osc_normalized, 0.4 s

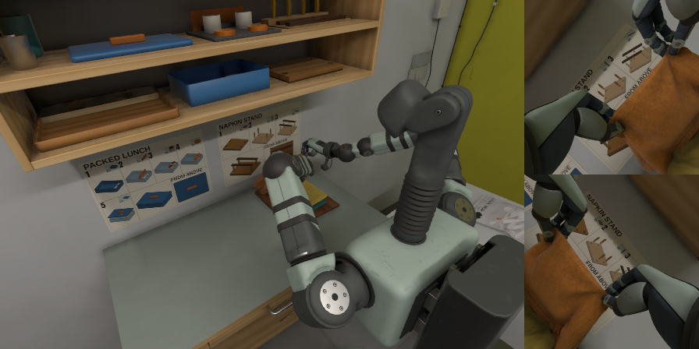R 654 -218 199, 66 11 -74, 72 17 67, 0, tips 12 36 102, 14 48 105, 4 46 105, -11 40 102. L 665 -79 192, 67 -10 -73, -72 13 -68, 2, tips 13 -29 105, 18 -44 106, 1 -44 106, -11 -38 102. Base. Camera -160 466 800, 72 -42 -55, -53 -84 -6

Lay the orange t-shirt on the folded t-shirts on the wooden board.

[-0.143, -0.002, -0.093, 0.000, -0.024, -0.002, 1.00, 0.000, 0.000, 0.000, 0.000, 0.000, 0.000, 0.000, 0.000, 0.000, 0.000, 0.000, 0.000, -0.135, 0.002, -0.084, -0.001, -0.008, -0.001, 1.00, 0.000, 0.000, 0.000, 0.000, 0.000, 0.000, 0.000, 0.000, 0.000, 0.000, 0.000, 0.000, 0.000, 0.000, 0.000]
